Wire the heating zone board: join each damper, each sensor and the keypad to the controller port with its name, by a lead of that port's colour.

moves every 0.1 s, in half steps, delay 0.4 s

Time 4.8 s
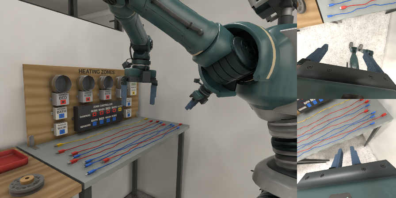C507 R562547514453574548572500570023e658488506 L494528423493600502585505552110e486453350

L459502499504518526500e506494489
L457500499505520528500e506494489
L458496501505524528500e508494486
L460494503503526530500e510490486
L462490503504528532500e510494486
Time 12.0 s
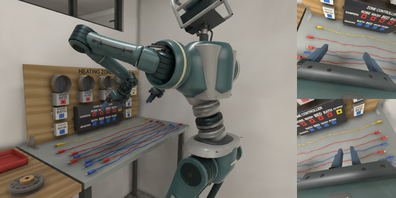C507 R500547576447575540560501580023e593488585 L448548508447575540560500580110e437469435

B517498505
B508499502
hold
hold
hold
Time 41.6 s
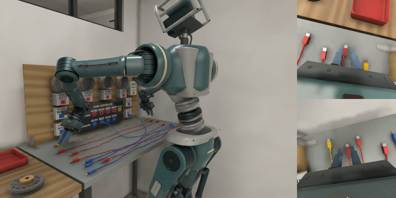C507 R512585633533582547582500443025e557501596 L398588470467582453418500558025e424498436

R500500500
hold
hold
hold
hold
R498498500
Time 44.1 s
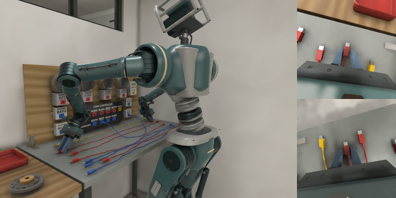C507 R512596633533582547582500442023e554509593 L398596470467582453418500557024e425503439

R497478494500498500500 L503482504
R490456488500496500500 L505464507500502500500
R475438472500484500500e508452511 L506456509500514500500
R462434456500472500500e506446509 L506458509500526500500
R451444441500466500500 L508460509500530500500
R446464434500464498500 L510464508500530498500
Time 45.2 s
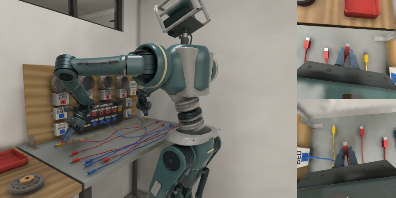C507 R499580618518582555595500468014e552496595 L401583473457582463435500576014e425495430

R447490438498464500500 L519480503500530500500
R449492438498464500500 L521480504500532500500
R449492438500464500500 L521480506500532500500
R449490438500464500500 L520480509500532500500
R449490438500464500500e486496488 L520480511500532500500e513504467
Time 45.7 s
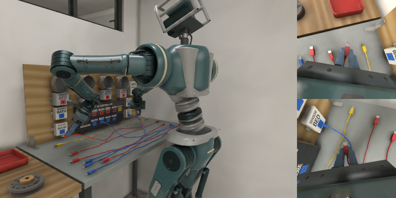C507 R485577602500582558600500500014e546494592 L405576474448582476458500591014e426493423

R448490436500464502500e470490479 L519480513500530500500e513506467
R448492434500464502500 L519480515500530500500e512502474
R448490434500464500500 L517480517500532500500e510496478
R446490432500464500500 L518480519500532500500
R445490430500464500500 L520480519500532500500
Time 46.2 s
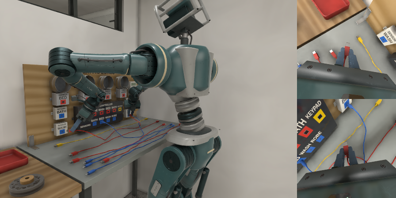C507 R470574584479582553593500537014e537492586 L411570477443582495491500600014e430492412

R443490427500464500500 L518480521500532500500
R436488426498464500500 L516478524500532500500
R430488427498464500500 L519478525500532500500
R421490441500474500500 L519478525500530500500
R412492459500484502500 L517478527502530500500
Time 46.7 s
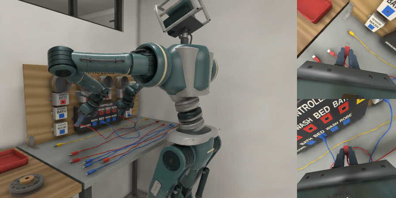C507 R456572567464582545577499564014e530491580 L416565481443582510518500598014e432492407

R418494486 L514480524502526500500
R436496507 L513484518500520500500
R458498515 L511488514500514500500
R474500513 L506494509500510500500
R485500509 L503496506
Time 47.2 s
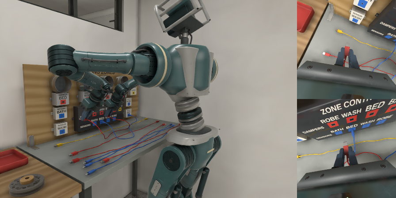C507 R435569550453582533557499582014e519493567 L421559488449581527547500589014e435491403

R492500503 L500498502500502500500
R498500502500500500500
L500500500
hold
hold
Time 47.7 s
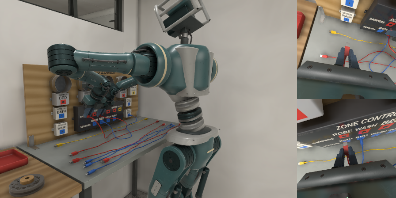C507 R424568552453582532556500583014e515496560 L423556491452581533557500582014e435490402

hold
R494500503
R491500508
R489500508
R489500508
R491500506
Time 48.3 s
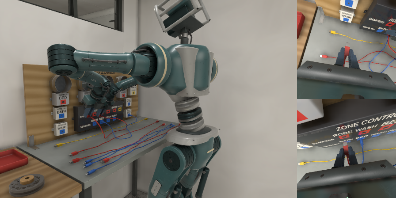C507 R423568552453582532556500583014e515496560 L423556492452581534558500582014e435490402

R493500505
R493500505
R493500505
R493500505
R491502508502500500500
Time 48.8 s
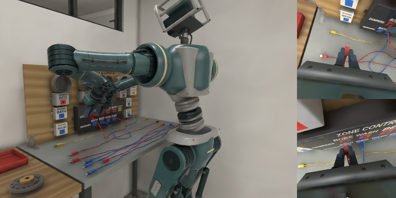C507 R421568554453582532556500583014e514498559 L423556492452581533558500582014e435490402

R491502508
hold
hold
hold
R489502508500500502500
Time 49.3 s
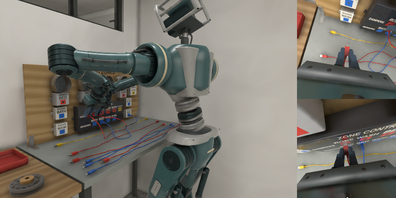C507 R419568555453582533556499583014e513499557 L423555491452581534558500582014e435490402

R482502511
R480504514503500504500
R478504516
R476504516503496506500
R478504516
hold
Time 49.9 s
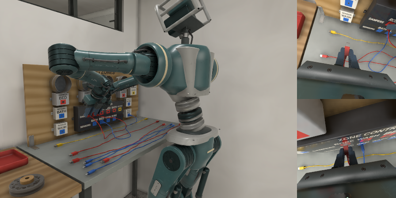C507 R419568556454582533557499582014e513499555 L424555491452581534558500582014e435490402

R480504514503502506500
hold
R480504514501498506500
hold
hold
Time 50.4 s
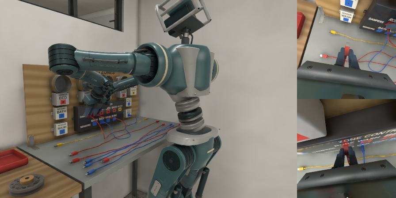C507 R418568556453582533556499583014e512500555 L424555491452581534558500582014e435490402

R487502508501498504500
R495502505500498502500
R498500500500498500500
R500500500
hold
hold
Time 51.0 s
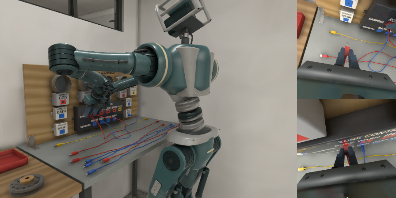C507 R418568556453582533556499583014e512500555 L424555491452581534558500582014e435490402

R500500500500500500514
hold
hold
R500500500
R502498498 L502498502
R514486489 L509492515
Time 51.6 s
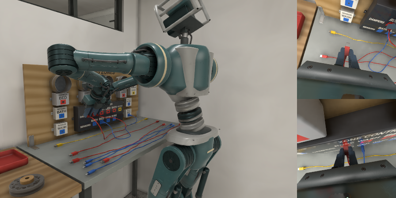C507 R418568557453582533556499583014e512499555 L423556492452581533558500582014e435490402

R531472482 L516482532
R556462472500502500500 L517460552e471476558
R578462468500506500500 L515442564e470462572
R590478492500514500500 L511442575
R592496525498524500500 L507454586
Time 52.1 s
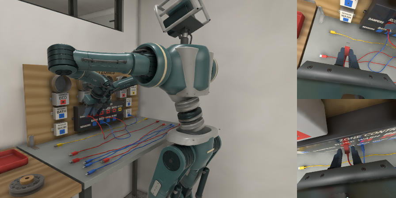C507 R419567555453582533556499583028e513498557 L424555493452581534558500582014e434490404

R583508557498530498500 L500476593
R571512579500532498500 L491492597
R564514588500532498500 L478498597
R561514591500532500500 L467500591
R561512591500534500500 L462500572
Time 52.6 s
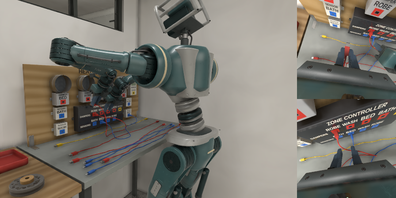C507 R440560553456582537564500577028e521486571 L428542511453581533558500582014e427481425

R561512591500536498500 L460500552
R560512589500536498500 L469500532
R562514589500536500500 L481500520
R562512589502536500500 L490500510e502494510
R560512589502536500500 L495500505
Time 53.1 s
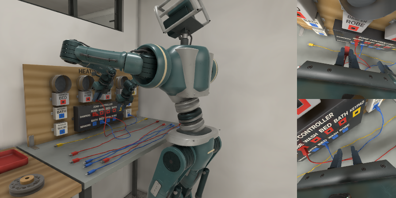C507 R460564578471582549586500550028e536486585 L420541537453582533557500582014e425479450

R560512589500536500500 L496500501
R562514589500536500500
R560512589500536500500
R560512587500536500500
R560512587500534500500
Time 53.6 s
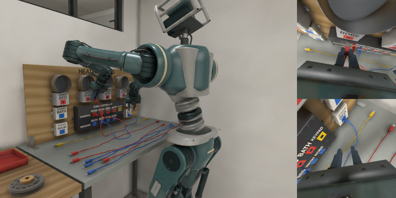C507 R475567601488582556598500521028e545487591 L417541542453581534558500582014e426479452

R560512587500532500500
R554514588500532500500
R546520587500530500500
R522536579500526500500
R498548569502524500500
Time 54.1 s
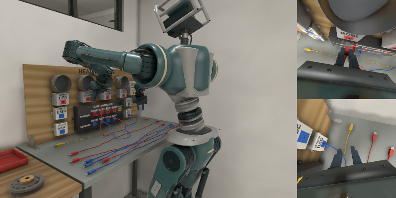C507 R492570625507582557599500487028e555490596 L416541542453581534558500582014e425479452

R492552550502518500500
R497552531500508500500
R501540516500502500500
R501526506
R500512502
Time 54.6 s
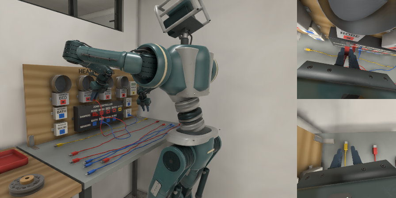C507 R502578648523582552592500460028e552500594 L416541542453581534558500582014e425479452

hold
hold
hold
hold
L496500503
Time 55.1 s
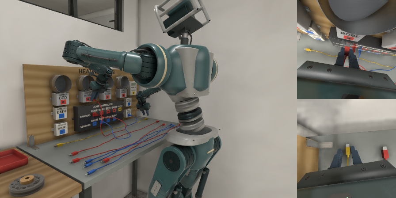C507 R502588652525582551590500457028e546509589 L416541542453581534558500582014e426479452

L493500505
L489500508
L489500508
L491500506
L495500505
L495500505
L493500505
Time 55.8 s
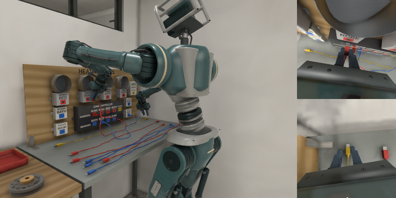C507 R502587652525582552590500457028e546509589 L414541543453581534558500582014e426479453

L491502506
L491502508
hold
L495502505
hold
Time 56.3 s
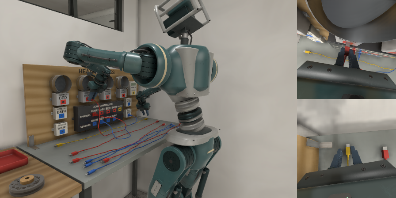C507 R502587652525582552590500457028e546509589 L413541544453581533557500582014e426479453

hold
L491504508
L484504513502500502500
R498502502 L482504513
L480504514503502504500
L480504514503500504500
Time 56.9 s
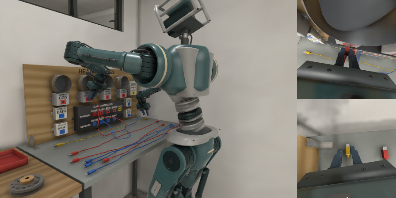C507 R502587652525582552590500457028e546509589 L412541544453582533557500582014e426479454

L484504513503498504500
L482506513503502504500
L482506511503504504500
hold
hold
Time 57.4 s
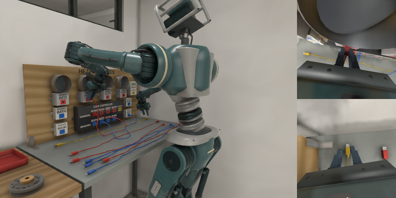C507 R502587652525582552590500457028e545509589 L410541545452581533557500582014e426480455

L482506513503500504500
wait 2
L489504508502502500500
L495502505
L498502502500500500500
L500502502500500498500
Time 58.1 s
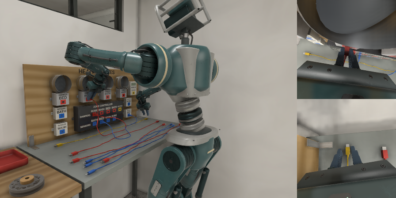C507 R502587652525582552590500457028e545509589 L410541545452581533557500582014e426480455

hold
L500502500
hold
hold
L502502500500502500511
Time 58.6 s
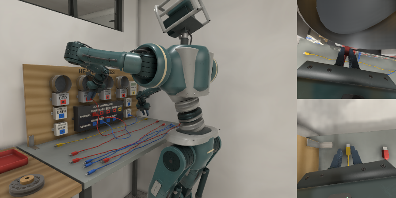C507 R502587652525582552590500457028e545509589 L410541545453582533557500582014e426480455

hold
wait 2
L507492495
L520478486
L538466471500498500500
L555462452500494500500
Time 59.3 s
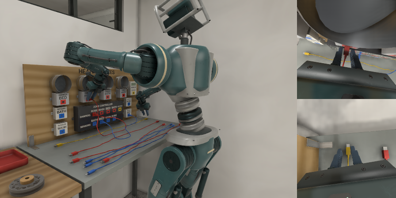C507 R502587653525582552590500457028e545509589 L411541545453582534558500581025e426480454

L551472434500486500500
L529490424500474502500
L500504421501466504500e500496464
L475510425501464504500e500500464
L462510432500464502500e500506464
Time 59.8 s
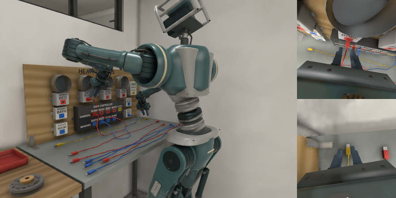C507 R502587653525582552590500457028e545509589 L419535539452581533556500583025e426476449

L456508437500464502500e501508469
L455508441501464504500
L456508443499464504500
L456512445499464504500
L456514447499464504500
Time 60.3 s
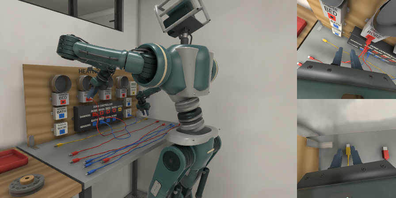C507 R502587653525582552590500457028e545509589 L417535519443580518530500595025e425476439

L459522450499464504500
L460530456499464504500
L463540464499464504500
L467548473499464506500
L473554482499464504500
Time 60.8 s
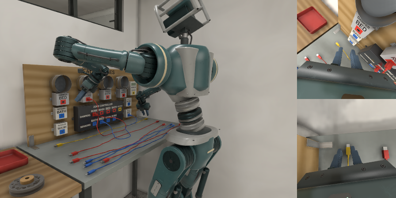C507 R502587653525582552590500457028e545509589 L405537503437578497496500600025e426479432

L478560492499466504500
L483562497499466504500e497522551
L484564499499464504500
L484566501499464504500
L484570501498466502500
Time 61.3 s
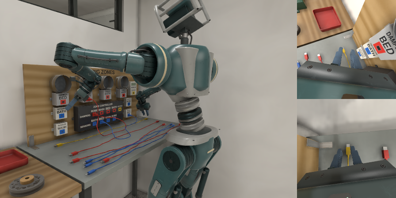C507 R502587652525582552590500457028e545509589 L395549494439575475462500592025e424484437

L484574499496466503500
L483576497496466503500
L487572494498472502500
L488562492500484502500
L490546492500494502500
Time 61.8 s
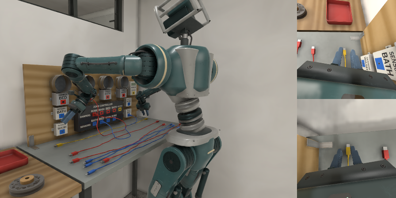C507 R502587652525582552590500457028e546509589 L390568493449572454433500574025e425494452

L493528493
L495514497
hold
hold
hold
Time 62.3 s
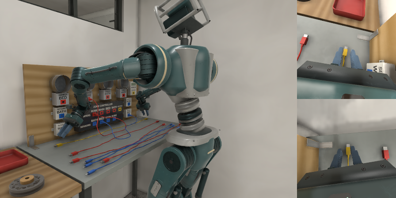C507 R502587652525582552590500457028e546509589 L387586492459571442418500558025e428507463

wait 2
R500510500 L500510500
R502522498 L498520500
R502530498 L498530500
R500532500 L500532498
R500526500 L500526498
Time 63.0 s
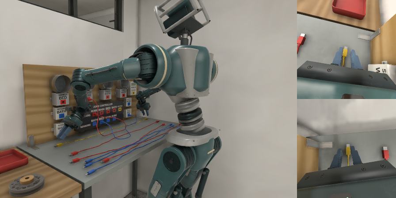C507 R502588653525582552590500457028e545509589 L386588491459571443419500558025e428508463

R500520500 L500520500
R500512500 L500512500
R500508498 L500506500
L500502500
hold
